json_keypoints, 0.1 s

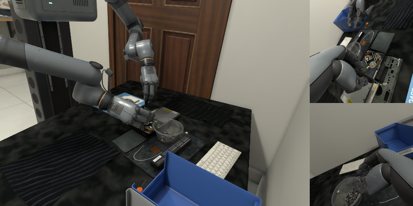R 546 -8 635, 30 81 -50, 94 -34 1, 9, tips 17 29 123, 25 64 125, 6 44 75, -13 40 67. L 413 152 613, -1 3 -100, -82 57 3, 8, tips 16 -34 123, 24 -58 124, 6 -58 124, -14 -43 56. Base. Camera 883 -468 960, -50 74 -44, 81 59 7
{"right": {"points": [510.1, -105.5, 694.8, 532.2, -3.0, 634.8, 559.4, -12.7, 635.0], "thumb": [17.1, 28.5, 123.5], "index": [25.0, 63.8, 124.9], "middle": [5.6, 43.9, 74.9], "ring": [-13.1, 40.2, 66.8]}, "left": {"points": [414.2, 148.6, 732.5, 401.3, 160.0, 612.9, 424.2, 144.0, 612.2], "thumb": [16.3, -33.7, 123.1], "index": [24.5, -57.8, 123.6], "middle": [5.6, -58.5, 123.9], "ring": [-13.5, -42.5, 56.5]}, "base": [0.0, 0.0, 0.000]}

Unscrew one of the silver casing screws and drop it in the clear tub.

{"right": {"points": [510.2, -105.9, 694.6, 532.6, -3.4, 634.6, 559.2, -13.0, 634.8], "thumb": [17.0, 28.8, 123.4], "index": [24.9, 64.0, 124.9], "middle": [5.6, 43.3, 74.5], "ring": [-13.1, 40.8, 66.5]}, "left": {"points": [414.6, 147.6, 731.4, 402.6, 152.2, 611.7, 422.5, 149.8, 611.3], "thumb": [22.3, -70.4, 105.2], "index": [22.5, -37.7, 113.8], "middle": [5.6, -40.1, 113.1], "ring": [-13.4, -42.4, 56.6]}, "base": [0.0, 0.1, 0.000]}
